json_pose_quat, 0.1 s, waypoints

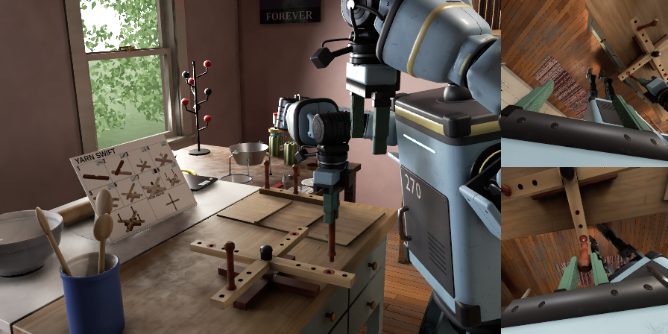R 296 -14 216, 0 -1 -100, -55 -84 1, 23. L 307 273 464, 0 0 -100, 0 -100 0, 110. Base. Camera 554 1053 645, -7 -96 -27, -100 8 -3
{"right": {"position": [0.296, -0.014, 0.216], "rotation": [0.003, 0.959, -0.285, -0.002], "gripper": 0.023}, "left": {"position": [0.307, 0.273, 0.464], "rotation": [0.000, 1.000, 0.000, 0.001], "gripper": 0.110}, "base": [0.000, 0.000, 0.000]}

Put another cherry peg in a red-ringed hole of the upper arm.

{"right": {"position": [0.296, -0.014, 0.214], "gripper": 0.021}, "left": {"position": [0.307, 0.273, 0.463], "rotation": [0.000, 1.000, 0.001, 0.000]}}
